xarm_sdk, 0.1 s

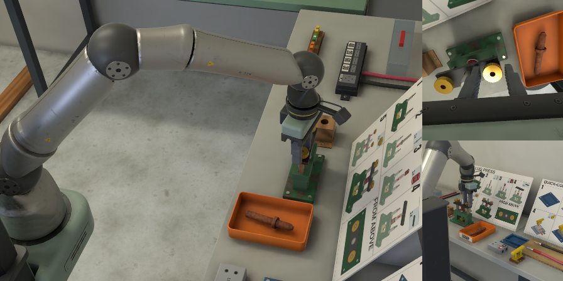R 282 -553 133, 0 0 -100, -98 21 0, 38. Base. Camera -672 -725 1132, 66 26 -70, 29 -95 -8
arm.set_servo_cartesian([282.4, -553.5, 133.2, 180.0, 0.1, -102.3])
arm.set_gripper_position(292)
base.move(0.0, 0.0, 0.0)

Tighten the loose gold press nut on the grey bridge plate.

arm.set_servo_cartesian([282.4, -553.5, 133.2, 180.0, 0.1, -75.8])
